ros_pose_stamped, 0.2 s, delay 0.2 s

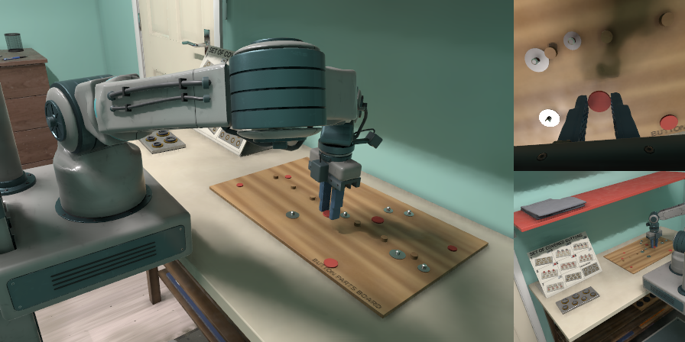R 460 -172 56, 0 0 -100, -14 -99 0, 25. Base. Camera -82 -683 484, 52 74 -43, 83 -56 2
pose: {position: {x: 0.4598, y: -0.1720, z: 0.0563}, orientation: {x: 0.998, y: -0.070, z: 0.001, w: 0.002}}
gripper: {position: 0.0255}
base: {forward: 0.0000, left: 0.0000, turn_left: 0.000}

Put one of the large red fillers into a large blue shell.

pose: {position: {x: 0.4499, y: -0.0689, z: 0.0610}, orientation: {x: 1.000, y: -0.015, z: 0.002, w: 0.004}}
gripper: {position: 0.0226}
base: {forward: 0.0001, left: 0.0000, turn_left: 0.000}
